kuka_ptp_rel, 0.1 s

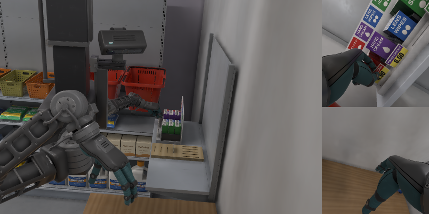R joints 94 136 -36 134 110 -99 32, 174 -491 468, 1 0 -100, 87 -49 1, 96, tips 15 -12 123, 21 106 124, 4 106 125, -13 107 122. L joints 2 56 38 37 -75 56 74, 404 853 55, 48 28 -83, -87 26 -42, 0, tips 20 -52 118, 21 -65 125, 5 -36 72, -9 -32 67. Torso joints 379. Base. Camera 211 -1143 953, 9 92 -38, 99 -7 7

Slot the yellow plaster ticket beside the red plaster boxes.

L: PTP_REL {A1 -0.01, A2 -0.04, A3 -0.01, A4 0.06, A5 -0.01, A6 -0.04, A7 0.02}
L: GRIP(0.2)
